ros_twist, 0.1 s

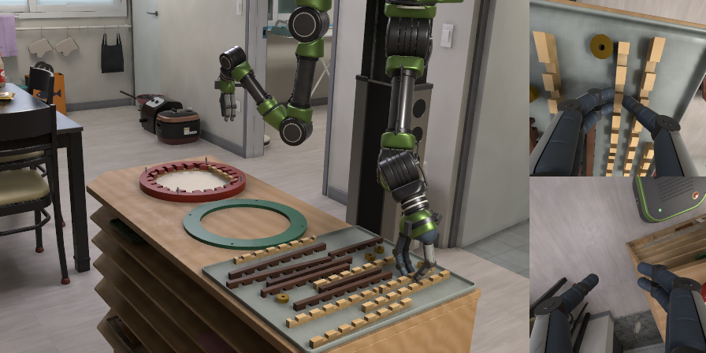R 219 -520 968, 0 0 -100, 27 96 0, 54, tips 0 -36 145, 12 35 147, -12 35 147. L 446 631 865, 0 0 -100, -4 100 0, 9, tips 0 14 146, 12 -12 147, -12 -12 148. Base. Camera 1503 1486 1527, -56 -76 -32, -81 58 3

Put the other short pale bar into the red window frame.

right_twist: {linear: {x: 0.000, y: 0.000, z: 0.000}, angular: {x: 0.00, y: 0.00, z: 0.00}}
right_gripper: {position: 0.054}
right_thumb: {thumb_x: 0.000, thumb_y: 0.000, thumb_z: 0.000}
right_index: {index_x: 0.000, index_y: 0.000, index_z: 0.000}
right_middle: {middle_x: 0.000, middle_y: 0.000, middle_z: 0.000}
left_twist: {linear: {x: 0.001, y: -0.002, z: 0.029}, angular: {x: 0.00, y: 0.00, z: 0.00}}
left_gripper: {position: 0.000}
left_thumb: {thumb_x: 0.000, thumb_y: -0.041, thumb_z: -0.018}
left_index: {index_x: 0.000, index_y: 0.032, index_z: -0.009}
left_middle: {middle_x: 0.000, middle_y: 0.033, middle_z: -0.017}
cmd_vel: {linear: {x: 0.000, y: 0.000}, angular: {z: 0.00}}
